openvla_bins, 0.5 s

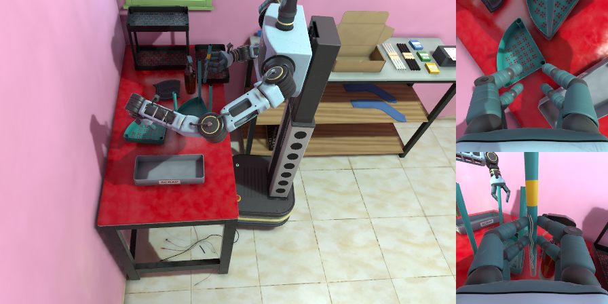R -98 -433 1650, -83 38 -41, -54 -76 37, 8, tips 18 -11 130, 19 13 130, -19 13 130, -19 -11 130. L -331 -132 1439, 2 18 98, 80 58 -12, 29, tips 19 23 131, 19 -23 131, -19 -23 131, -19 23 131. Base. Camera 1266, 6 -61 -79

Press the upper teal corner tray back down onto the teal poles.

128 128 128 128 128 128 0 128 128 128 128 128 128 128 128 128 128 128 128 135 162 195 87 134 156 68 128 128 128 128 128 128 128 128 128 128 128 128 128 128 128
